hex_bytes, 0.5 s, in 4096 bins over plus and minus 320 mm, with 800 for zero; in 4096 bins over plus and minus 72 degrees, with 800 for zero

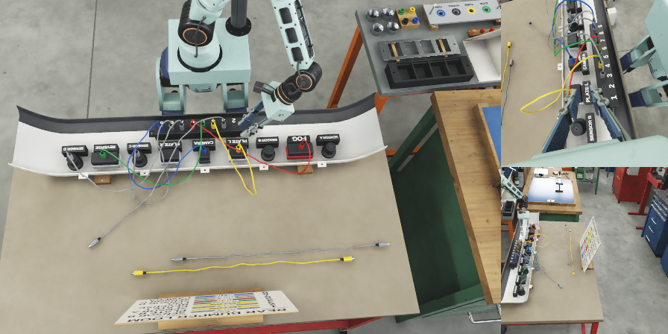R 48 1262 706, -56 82 -12, -20 0 98, 27. Base. Camera 1397, 4 91 41, 100 -5 0

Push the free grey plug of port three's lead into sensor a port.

8CB55C7528FE59D586C8D800800800
